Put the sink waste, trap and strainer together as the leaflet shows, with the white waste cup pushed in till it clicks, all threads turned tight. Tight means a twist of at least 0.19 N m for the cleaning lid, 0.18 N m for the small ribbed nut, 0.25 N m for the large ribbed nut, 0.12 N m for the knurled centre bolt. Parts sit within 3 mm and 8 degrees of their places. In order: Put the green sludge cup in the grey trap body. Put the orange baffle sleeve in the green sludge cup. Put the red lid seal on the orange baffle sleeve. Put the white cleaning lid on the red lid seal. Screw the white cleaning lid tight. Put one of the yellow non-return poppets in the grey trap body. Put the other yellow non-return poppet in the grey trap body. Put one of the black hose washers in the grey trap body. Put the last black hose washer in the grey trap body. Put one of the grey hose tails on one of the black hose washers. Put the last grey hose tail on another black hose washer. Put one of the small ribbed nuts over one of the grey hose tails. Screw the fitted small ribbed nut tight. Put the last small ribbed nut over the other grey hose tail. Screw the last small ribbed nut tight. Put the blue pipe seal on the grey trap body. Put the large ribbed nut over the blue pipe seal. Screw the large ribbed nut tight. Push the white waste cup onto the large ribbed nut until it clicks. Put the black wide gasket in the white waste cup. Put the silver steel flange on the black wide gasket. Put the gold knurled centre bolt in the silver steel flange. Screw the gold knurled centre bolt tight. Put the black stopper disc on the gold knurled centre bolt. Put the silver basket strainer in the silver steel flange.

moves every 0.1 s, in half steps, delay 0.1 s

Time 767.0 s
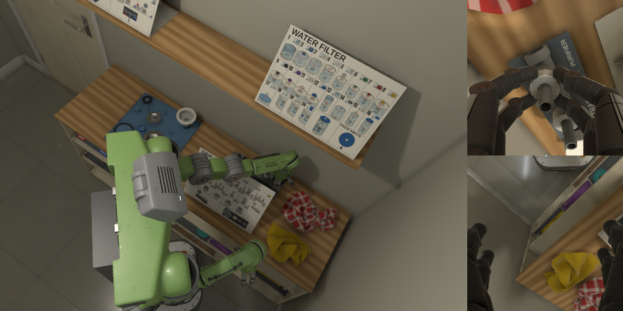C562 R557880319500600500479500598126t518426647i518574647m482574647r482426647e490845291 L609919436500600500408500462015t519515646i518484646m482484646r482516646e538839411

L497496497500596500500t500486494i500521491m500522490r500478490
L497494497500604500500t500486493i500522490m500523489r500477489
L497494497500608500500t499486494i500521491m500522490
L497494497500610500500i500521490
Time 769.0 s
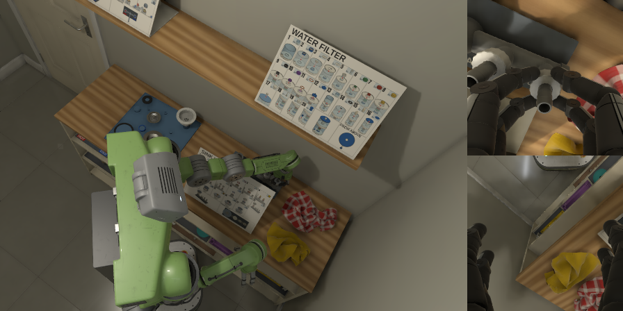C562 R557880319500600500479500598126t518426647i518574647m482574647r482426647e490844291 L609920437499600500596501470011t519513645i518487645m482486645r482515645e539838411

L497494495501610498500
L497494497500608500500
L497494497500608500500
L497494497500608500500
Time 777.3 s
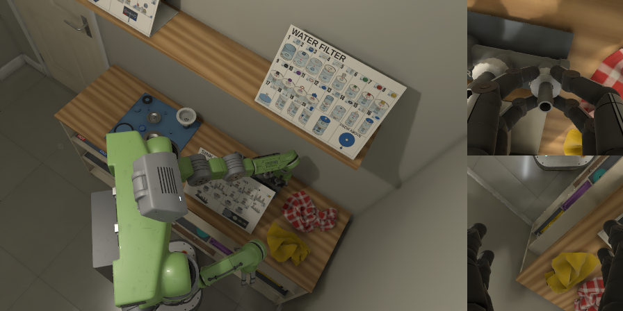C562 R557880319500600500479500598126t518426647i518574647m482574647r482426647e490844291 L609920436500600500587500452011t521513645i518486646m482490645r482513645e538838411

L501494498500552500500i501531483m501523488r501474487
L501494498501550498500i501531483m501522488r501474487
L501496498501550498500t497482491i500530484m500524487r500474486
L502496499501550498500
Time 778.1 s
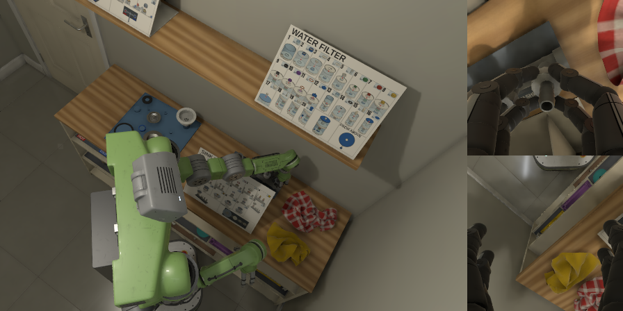C562 R557880319500600500479500598126t518426647i518574647m482574647r482426647e490844291 L609920437499600500544500410008t523510644i518485646m482493644r482512645e539837412

L503494497501518498500
L505494497501518498500
L505494495501518498500
L505494495501518498500
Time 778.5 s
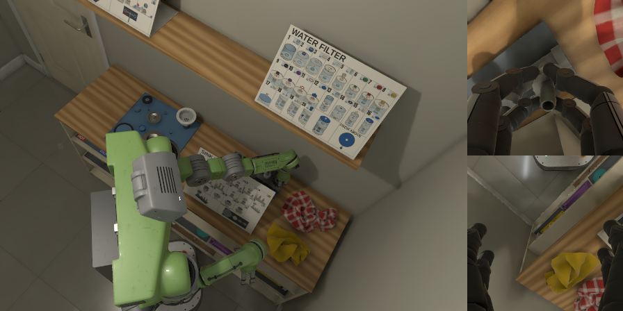C562 R557880319500600500479500598126t518426647i518574647m482574647r482426647e491844291 L608920437499600500532500405003t524504642i518486646m482497643r482509644e539837412

L505494495501520498500
L505494495502520499500
L506494493502518499500t494492495m500515489
L506494493500520500500e504498499
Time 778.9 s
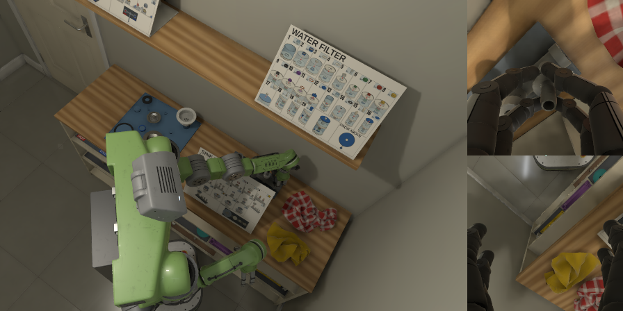C562 R557880319500600500479500598126t518426647i518574647m482574647r482426647e491844291 L608920437500600500520500402000t525502642i518486646m482500641r482509644e538837412

L506494493500534500500
L506494493501544498500
L506494493501538498500m500510493
L499498498500494500500
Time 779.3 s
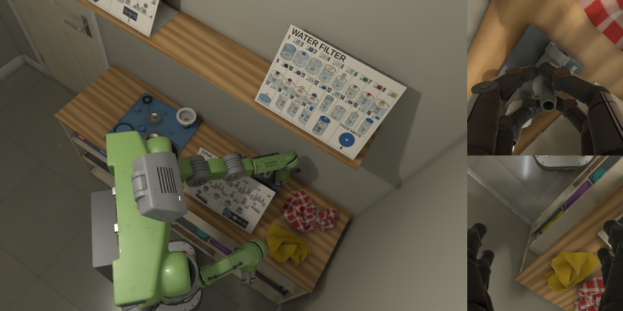C562 R557880319500600500479500598126t518426647i518574647m482574647r482426647e491845291 L608920437499600501497501400000t525500641i518485647m482503640r482511644e539837412

hold
L499498496
hold
hold
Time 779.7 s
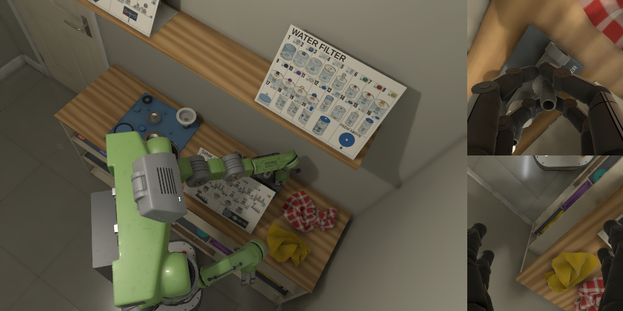C562 R557880319500600500480500598126t518426647i518574647m482574647r482426647e491845291 L608920437499600501503501400000t525500640i518486647m482502640r482510644e539837412

R498502499 L498498499500500500500
hold
R501500498
hold
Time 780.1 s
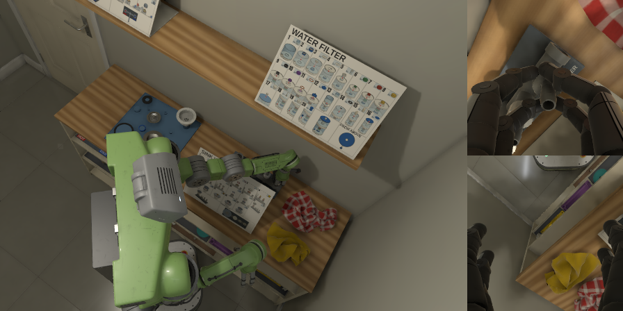C562 R557880319500600500480500598126t518426647i518574647m482574647r482426647e491845291 L608920437499600501502501400000t525500640i518486647m482502640r482510644e538838412

L498498499500500500500
hold
Lm500509493r500477487
Lt493496497
Lm500508492r500478487
L498498499500498500500t495497498i500527485m500505494r500482489
L499498498500496500500t495505502i500514493m500492500r500495496
L499494498t494519506i500498499m500476505r500511502
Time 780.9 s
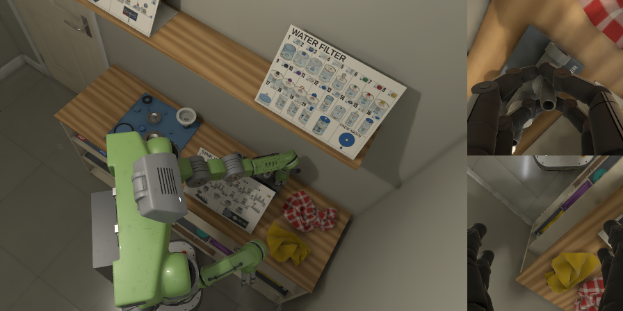C562 R557880319500600500479500598126t518426647i518574647m482574647r482426647e491845291 L608920437499600501503501400000t525500640i518485647m482502640r482510644e538838412

L499488498500500500500t494523507i500492500m500471507r500517504
L499478498t493527508i500491500m500467508r500518504
L497470497499498502500t493526506i500492500m500469507r500511502
L490460497498494501500t497510501i500497500m500491501r500503500
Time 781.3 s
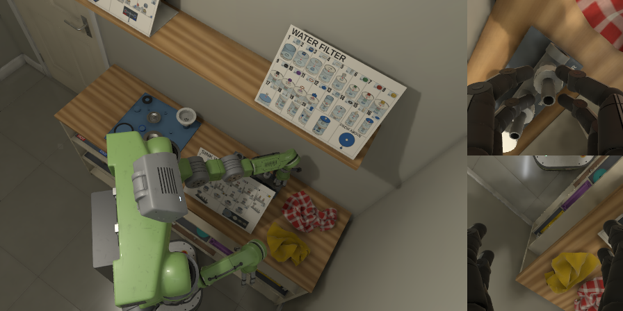C562 R557880319500600500479500598126t518426647i518574647m482574647r482426647e491845291 L609917437500600501504501400029t519523647i518478646m482475646r482526647e537838411

L485444502500492500500t500499500m500502500r500498500
L464440509500488500500t501494499i500501500m500507499
R496498499501500498500 L437442518499484502500t501495500r500497500
L414448526499482502500m500504500
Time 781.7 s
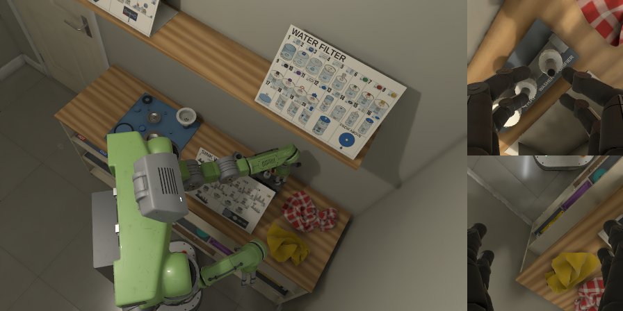C562 R557880319500600500479500598126t518426647i518574647m482574647r482426647e490845291 L602904439500600501512501401032t518524647i518477646m482474646r482526647e529843411

L407450529499480502500t500499500
L405454530499480502500
L407456531499480502500r500499500
L407458529499480504500
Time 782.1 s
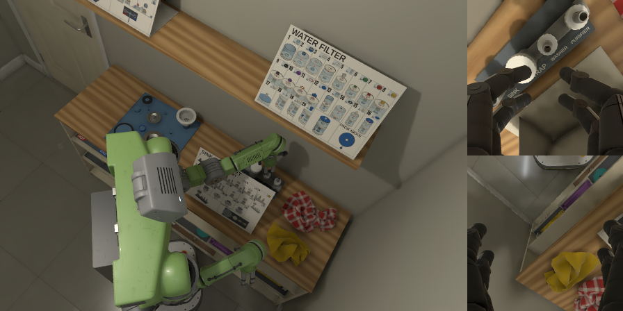C562 R557880319500600500479500598126t518426647i518574647m482574647r482426647e490845291 L582894446501600501526501403030t519523647i518477646m482476647r482525647e515847410

L405458528499480504500m500501500r500498499
L405458530499480504500
L405460530499480502500
L402462531499480502500
